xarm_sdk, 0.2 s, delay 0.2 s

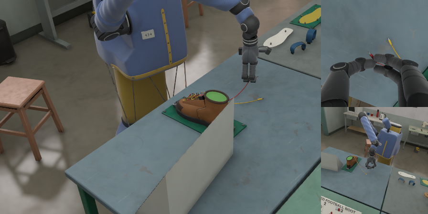R 718 161 872, 2 6 -100, 64 -76 -3, 0, tips 0 -9 158, 15 7 160, -15 8 159. Base. Camera 1942 -880 1911, -73 35 -59, 49 87 -9
arm.set_servo_cartesian([717.9, 160.8, 871.6, -178.2, -3.0, 40.0])
arm.set_gripper_position(0)
arm.move_thumb(0.0, -8.6, 158.2)
arm.move_index(15.2, 7.1, 160.1)
arm.move_middle(-15.2, 8.4, 158.6)
base.move(0.0, 0.0, 0.0)

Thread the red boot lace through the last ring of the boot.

arm.set_servo_cartesian([720.0, 102.7, 932.0, -167.3, -9.2, 8.5])
arm.move_thumb(0.0, -6.5, 157.0)
arm.move_index(15.2, 4.8, 159.6)
arm.move_middle(-15.2, 8.9, 159.0)
